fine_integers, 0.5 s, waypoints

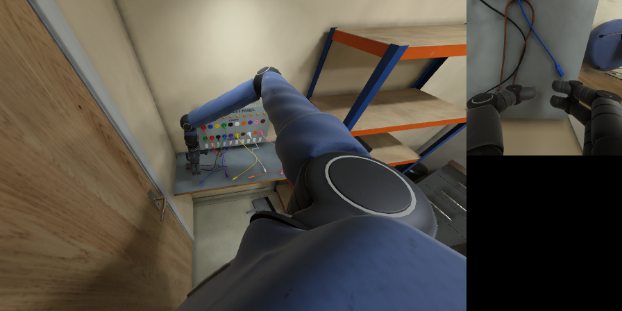R 749 -338 85, -3 9 -100, -84 54 7, 23, tips 0 -24 158, 15 22 160, -15 21 160. Base. Head -44 46. Camera 114 -63 911, 49 -48 -73, -70 -72 0
74899,-33829,8534,-14961,27354,1465,2287,0,-2378,15838,1517,2171,15973,-1517,2147,16015,0,0,0,-7722,8086

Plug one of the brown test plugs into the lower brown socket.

85968,-35054,7600,-8947,29836,2102,2269,0,-2371,15869,1517,2159,15981,-1517,2135,16022,2,6,4,-7718,8085
